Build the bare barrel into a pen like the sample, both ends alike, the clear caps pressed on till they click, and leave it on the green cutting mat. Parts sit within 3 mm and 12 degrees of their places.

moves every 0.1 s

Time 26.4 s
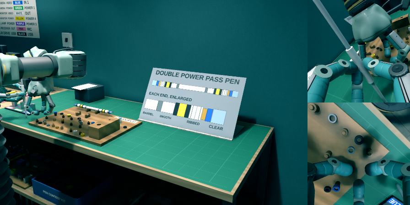C517 R380605545500600500407500537022t500481633i516510633m484510633e430543496 L356585558600501503503500400006t500515647i505494643m495494643e233559545

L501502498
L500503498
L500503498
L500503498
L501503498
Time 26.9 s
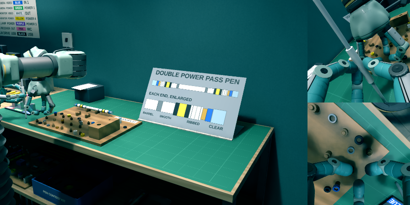C517 R380605545500600500407500537022t500481633i516510633m484510633e430543496 L356587558600502503503501400006t500515647i506494643m495494643e233559545

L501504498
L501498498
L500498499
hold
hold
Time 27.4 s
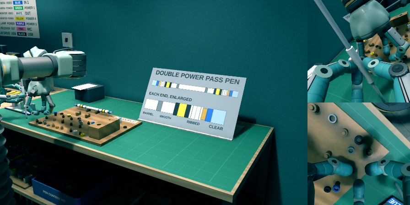C517 R380605545500600500407500537022t500481633i516510633m484510633e430543496 L356587558600502503503500400005t500515647i506494643m495494643e233559545

hold
hold
R503490497500494500500 L500499498
R506480494500488500500
R516469487500482500500
R524463479500479500500
